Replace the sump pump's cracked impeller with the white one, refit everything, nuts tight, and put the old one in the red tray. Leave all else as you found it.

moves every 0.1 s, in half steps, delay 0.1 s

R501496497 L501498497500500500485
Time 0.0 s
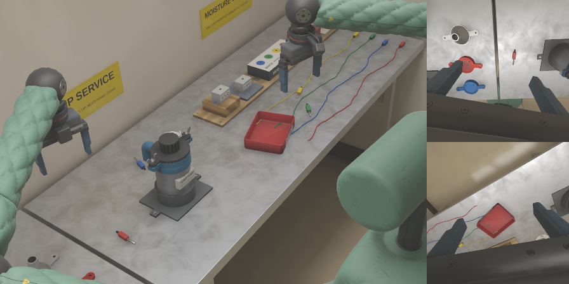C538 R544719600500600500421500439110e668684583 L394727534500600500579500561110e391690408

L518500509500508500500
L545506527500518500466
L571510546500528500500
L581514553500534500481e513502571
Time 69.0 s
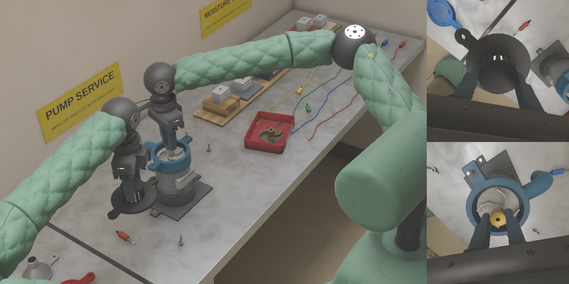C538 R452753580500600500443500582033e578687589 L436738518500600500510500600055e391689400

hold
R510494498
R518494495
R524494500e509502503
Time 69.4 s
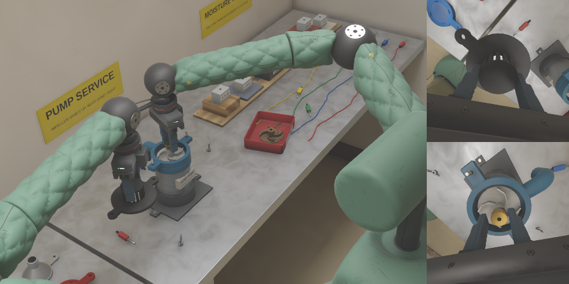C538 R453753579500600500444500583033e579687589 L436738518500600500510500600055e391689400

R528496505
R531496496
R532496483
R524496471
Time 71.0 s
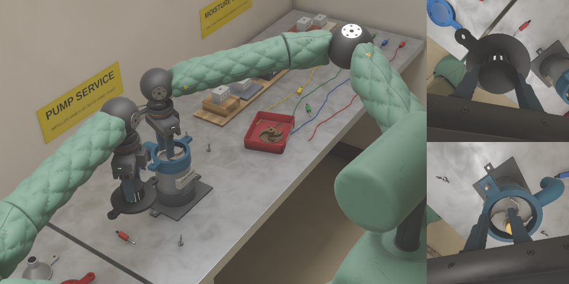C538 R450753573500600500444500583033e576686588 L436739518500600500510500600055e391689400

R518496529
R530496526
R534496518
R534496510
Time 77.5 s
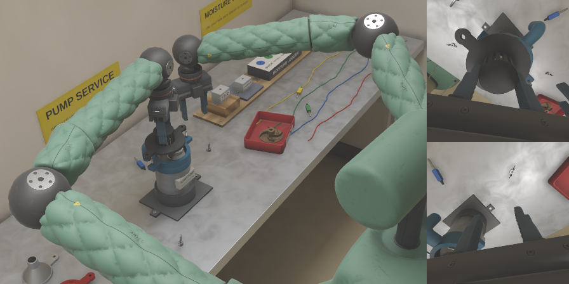C538 R470756620500600500584500554053e593682591 L452739575500600499510501600055e409685456

R524608552502410499500e486584519 L502518510
R513602532502418499500e479572512
R509584516502432499500 L498496494
R505564507501450502500
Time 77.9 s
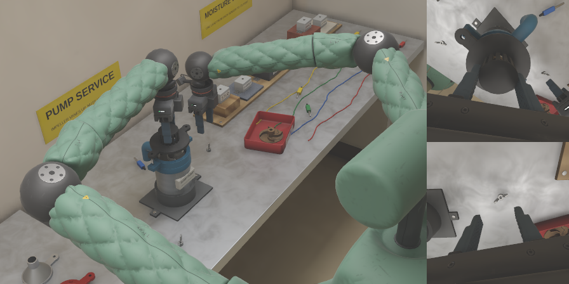C538 R475777632500600500537500593053e595696595 L453744580499600500510500600055e411687460

R503540501501468502500
R502526499500480500500
R501512497500490500500
R499500498
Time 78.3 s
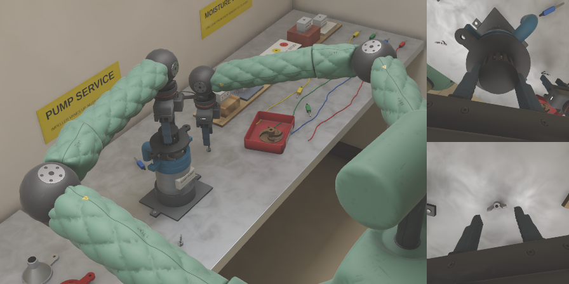C538 R476788633500600500510500599053e595703597 L453744580499600500510500600055e411687460

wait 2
R501496497
hold
L499496496
R499496496 L497496492
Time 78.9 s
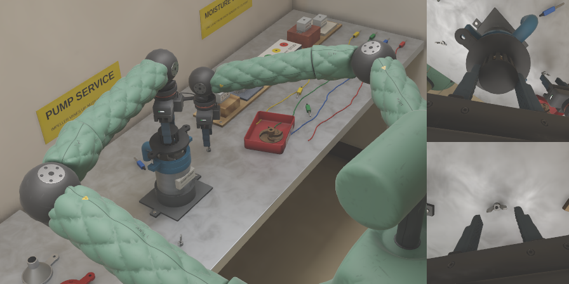C538 R476789633500600500509500600053e595703597 L453744580499600500510500600055e411687460

hold
hold
hold
hold
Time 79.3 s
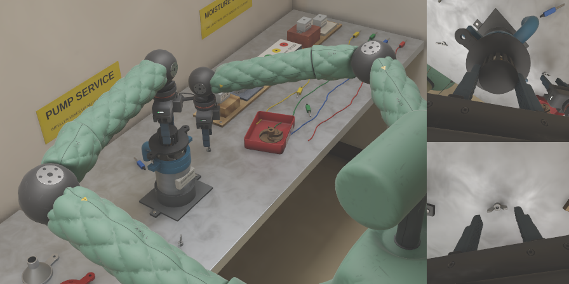C538 R475789633500600500509500600053e595703597 L453744579499600500510500600055e411687459

L500500500
L500502500
L499506498
L501508497
L501508497
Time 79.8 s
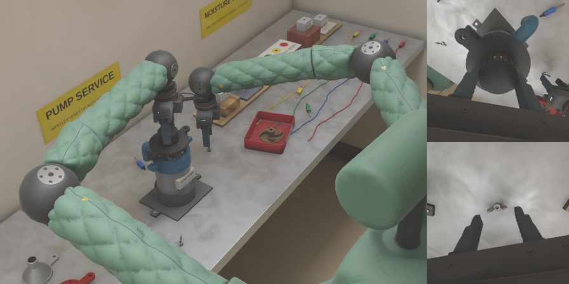C538 R475789633500600500509500600053e595703597 L453745580499600500510500600055e411688460

L501508497
L501508497
L499510496
L499508496
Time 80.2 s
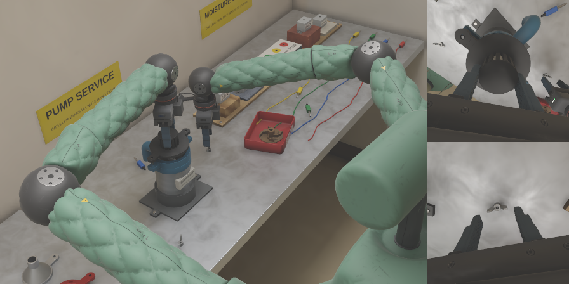C538 R475789633500600500509500600053e595703597 L453747580499600500510500600055e410689460

L501508497
L501508497
L501508497
L499506498
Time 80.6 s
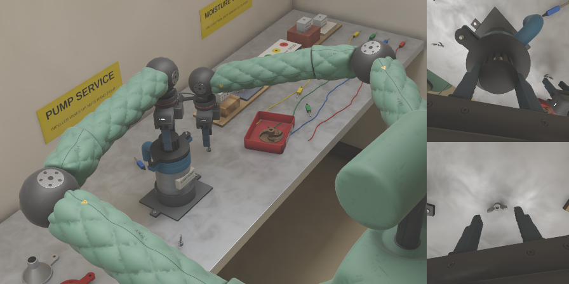C538 R475789633500600500509500600053e595703597 L453750580499600500510500600055e410690460

L499504498
hold
hold
R501516497500504500500
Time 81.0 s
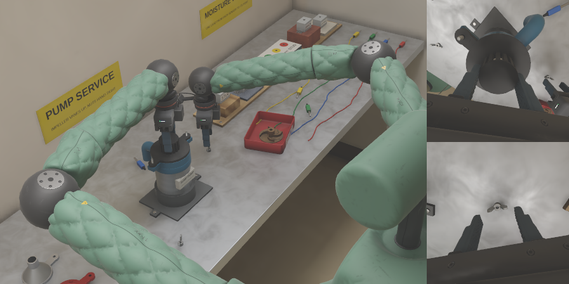C538 R475789633500600500509500600053e595703597 L453751580499600500510500600055e410691460

R499532496500508500500
R499538496
R501532497
R501518497
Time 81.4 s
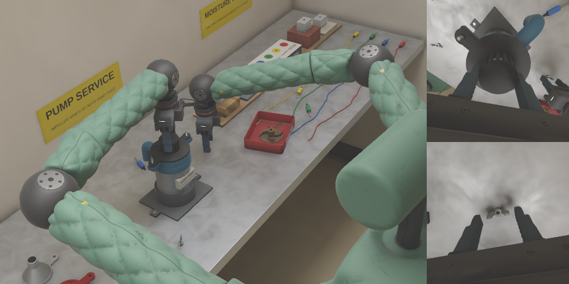C538 R475795632500600500512500599053e594706597 L453751580499600500510500600055e410691460

hold
hold
R501496497500500500460
R499496498500500500460
R499496498500500500460
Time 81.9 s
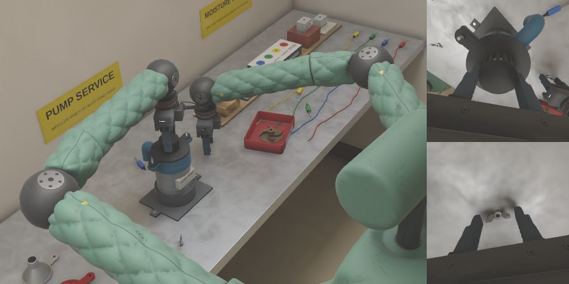C538 R475797632500600500512500599053e594708597 L453751580499600500510500600055e410691460

R501496497502500499460
R501496497502500499490
R501496497500500500490
R501496497500500500490
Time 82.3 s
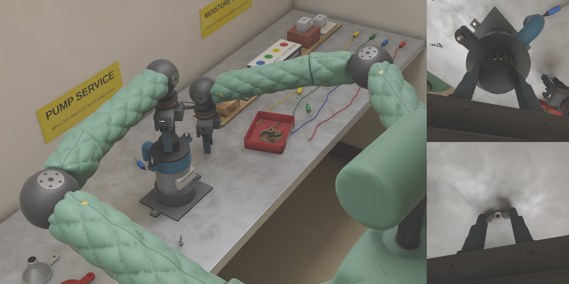C538 R475797632500600500512500599037e593707597 L453751580499600500510500600055e410691460

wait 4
L501496497
hold
hold
hold
L499498496500500500523
hold
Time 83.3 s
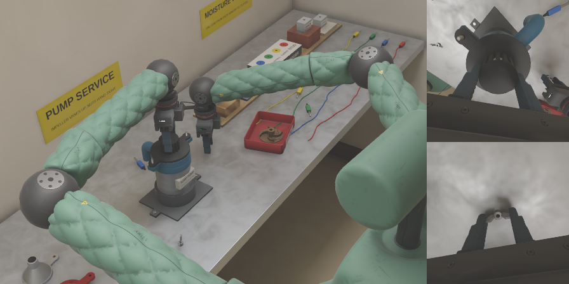C538 R475797632500600500512500599037e593707597 L453751580499600500510500600055e410691460

hold
hold
R499486498500496500500 L501488497
R501458497500486500500 L501470497
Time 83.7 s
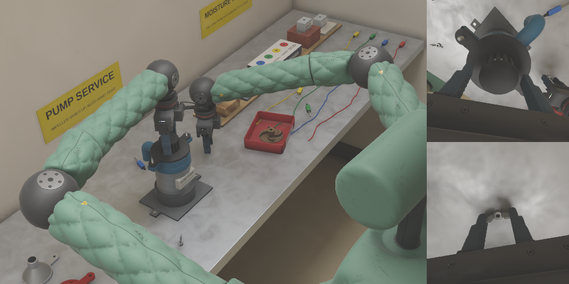C538 R475797632500600500512500599037e593707597 L453751580499600500510500600078e410691460

R498424494500470500500 L500450490500500500496
R497390485500448500500 L503438473
R495374475500432500500 L507444447500500500491e489480471
R489372464500424500500 L510472415
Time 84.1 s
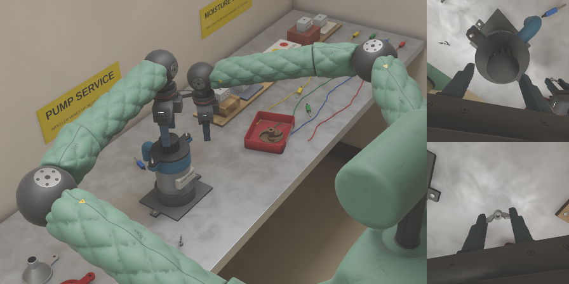C538 R475780631500600500484500599037e595702597 L453741577499600500510500600069e410688458

R484378448500422500500e480462489 L510500396500500500495
R477386431500422500500e476460487 L510522388
R473400419500424500500 L511534393500500500495
R471412406500422500500 L511550397
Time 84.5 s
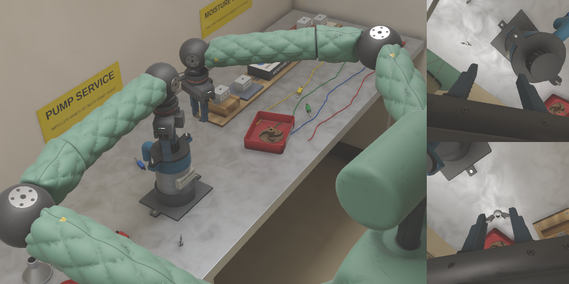C538 R471756620499600500435499576037e596691594 L455742556499600500510500600059e403685443

R468426398499424498500 L510564406499502498495e467538442
R468448398499428498500 L509578418e473542453
R474476413500440500500 L508588434e477550467
R485510447500458500500 L506600449e482556481
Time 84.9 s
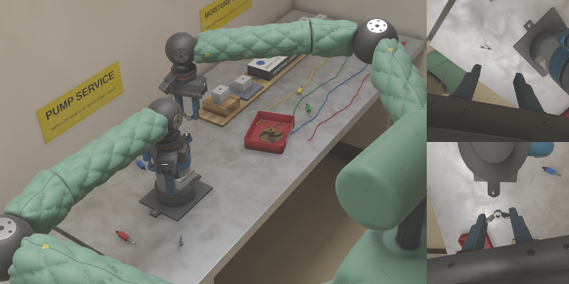C538 R465743600500600500405500532037e592685592 L457757538499600500511500599054e396691429

R495528475500474500500 L507602464e486554490
R500520493 L504600478e491556504
R503504498498496501500 L505586487e493548507
L503564491
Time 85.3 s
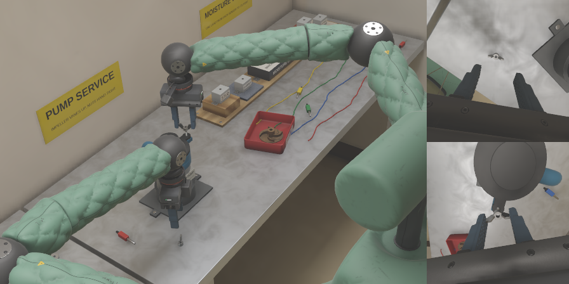C538 R463747595500600500401500516037e590687592 L458778531500600500511500599054e392701425

R503498498500500500500 L504544495
L502530499
L502520499
L502508499
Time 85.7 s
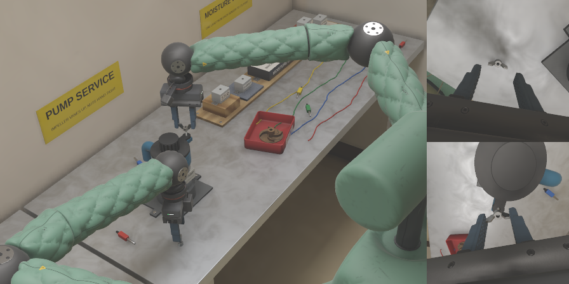C538 R463747594500600500401500516037e590687592 L458788530500600500511500599054e392707426

hold
hold
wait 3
R504498502 L504498502
hold
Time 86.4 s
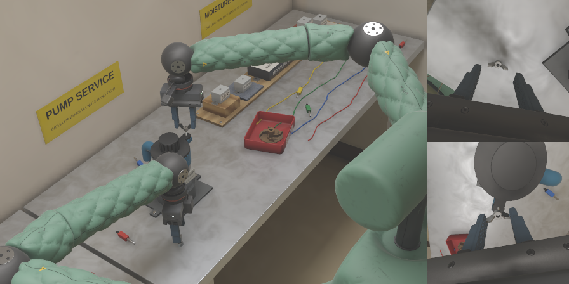C538 R463747594500600500401500516037e590687592 L458789530500600500511500599054e392707426

hold
R503496498 L502496499
hold
R502498499
R501502497
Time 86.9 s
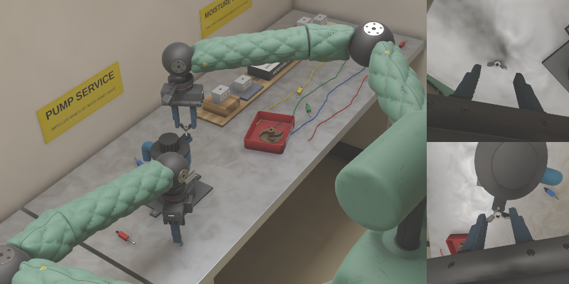C538 R463747595500600500401500516037e590687592 L458789531500600500511500599054e392707426

R501506497
R502506499
R502506499
R503506498
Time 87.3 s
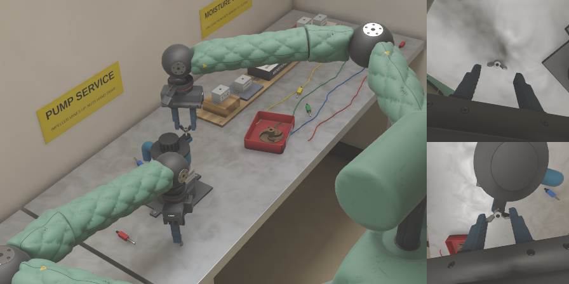C538 R463749594500600500401500516037e590688592 L458789531500600500511500599054e392707426

R503506498
R502506499
R502506499
R502506499
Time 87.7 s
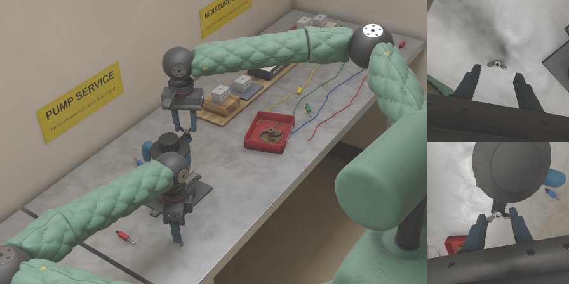C538 R463751594500600500401500516037e590689593 L458789531500600500511500599054e392707426

R503504498
hold
R503500498
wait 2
R503500498500546500500e488498496
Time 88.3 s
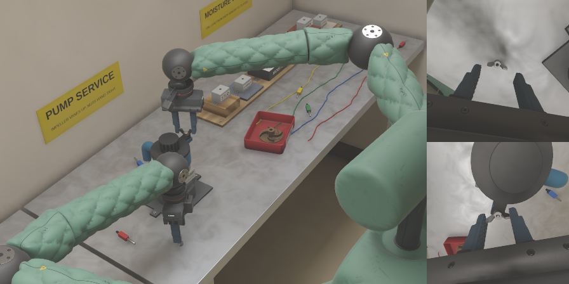C538 R463752595500600500401500516037e590690593 L458788531500600500511500599054e392707426

R503500498500592500500
R503500498500614500500
R503500498500618500500e485488493
R503500498500616500500
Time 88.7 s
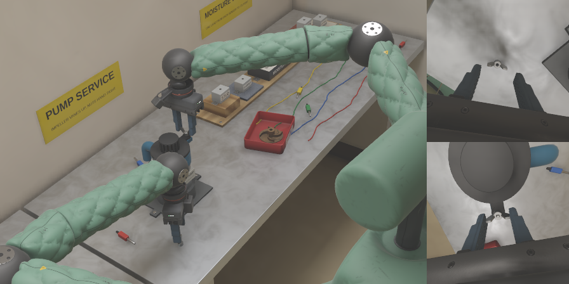C538 R463752595500600500422500562037e590687592 L458789531500600500511500599054e392707426

R503500498500608500510
R505500497500572500509
hold
hold
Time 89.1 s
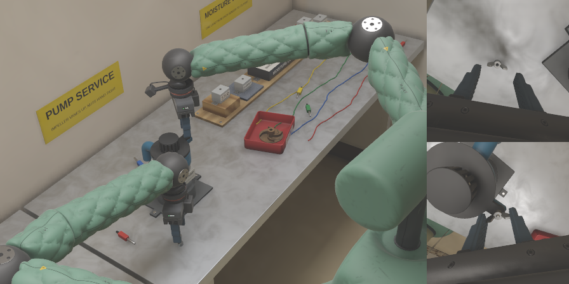C538 R463752595500600500481500598037e590683591 L458789531500600500511500599054e392707426

R500496500
R486492500
R471490501
R469492512e454508490
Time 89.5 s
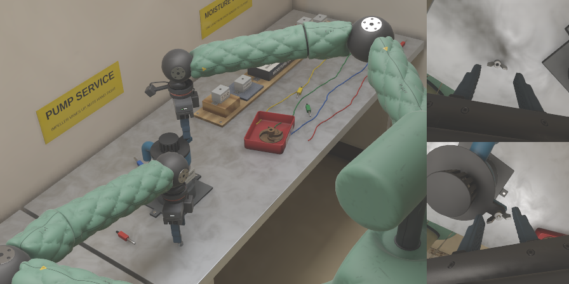C538 R462752594500600500483500598046e588683590 L458788531500600500511500599054e392707426

R479496526
R498496546
R515496553
R534498542
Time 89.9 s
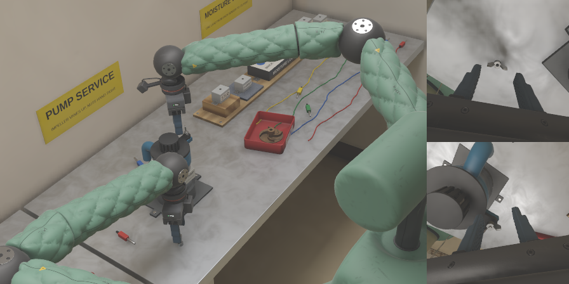C538 R457751600500600500483500598046e584683589 L458789530500600500511500599054e392707426

R547498519
R549498497
R541498479
R517498464
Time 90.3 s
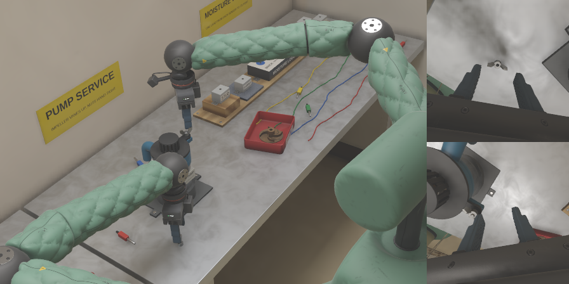C538 R465751605500600500483500599046e591684591 L458789530500600500511500599054e392707426

R493498459
R467496467e450504491
R455496480e438504487
R454496500
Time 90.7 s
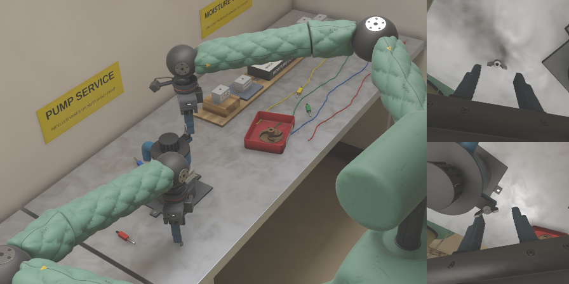C538 R464751599500600500483500598046e591683591 L458788531500600500511500599054e392707426

R466498521
R490498534
R512498538
R536498531
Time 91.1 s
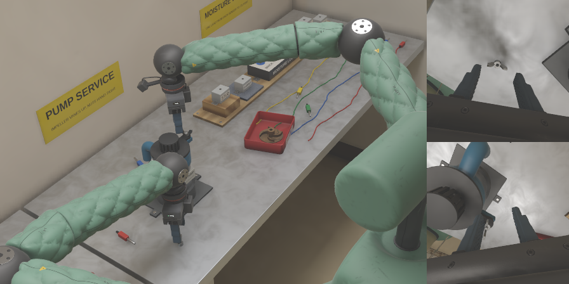C538 R457751601500600500483500598046e583683589 L458789530500600500511500599054e392707427

R550498516
R551496496
R540496477
R515496463
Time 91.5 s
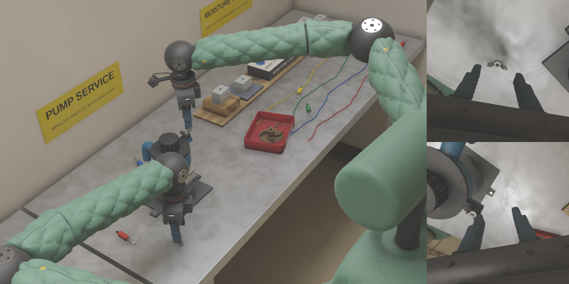C538 R465752605500600500483500599046e591684591 L458789531500600500511500599054e392707426

R491498460
R468498468
R455498480
R452496501e438510487
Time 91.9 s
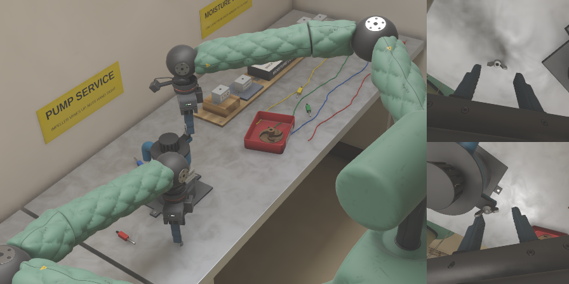C538 R464752598500600500483500598046e591683591 L458788531500600500511500599054e392707426

R464496522
R490496534
R513498537
R538498530
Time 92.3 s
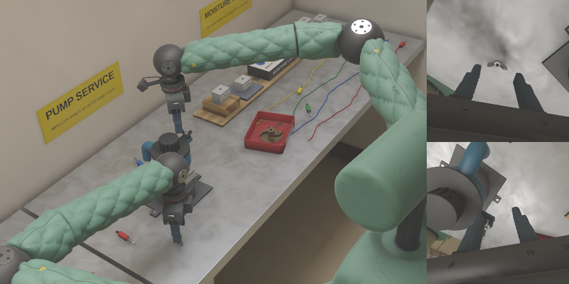C538 R457751601500600500483500598046e583684589 L458789530500600500511500599054e392708427

R550498516
R551498496
R541498479
R517496464
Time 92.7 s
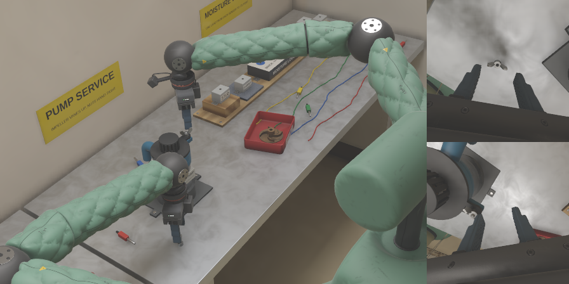C538 R464752605500600500483500599046e591684591 L458789531500600500511500599054e392707426

R498496458
R494498460
R502500467
R494500477e476504497
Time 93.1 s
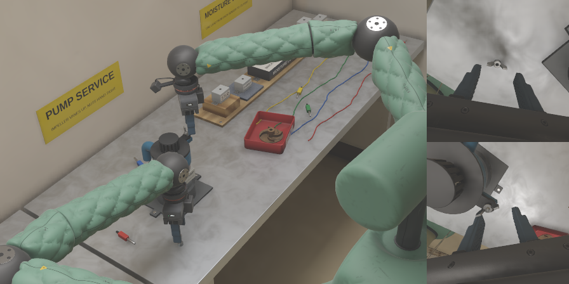C538 R466752598500600500483500598046e593683591 L458788531500600500511500599054e392707426

R483498485
R484498494
R493500497
hold
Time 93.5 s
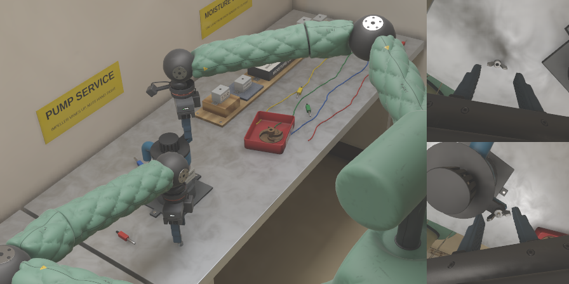C538 R463752594500600500483500598046e590682591 L458789531500600500511500599054e392707427

hold
hold
hold
R503496501500492500500
R501498502500484500460
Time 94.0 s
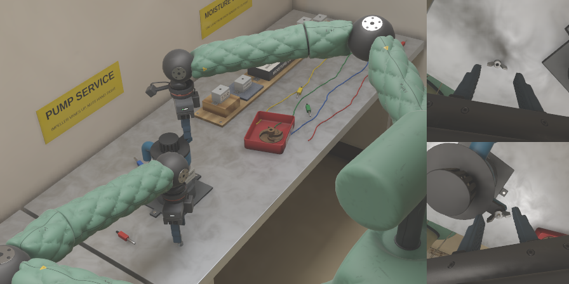C538 R463752594500600500483500598046e590682591 L458788531500600500511500599054e392707426

R503498501500486500460
R502498499500494500460
R502496499500500500463
R502496499501508502500
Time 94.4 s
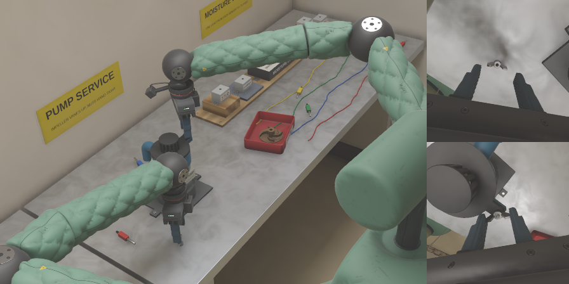C538 R463752595500600500475500597037e590683591 L458789531500600500511500599054e392707426

R502496499501540502500
R503496498500576500500e485492493
R502496499500596500500
R502496499500602500500
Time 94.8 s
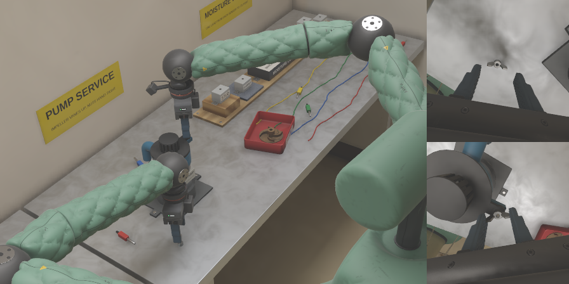C538 R463752595500600500501500600037e589681590 L458789531500600500511500599054e392707426

R502496499500602500500e483484490
R502496499500602500500
R502496499500602500500
R502496499500600500500
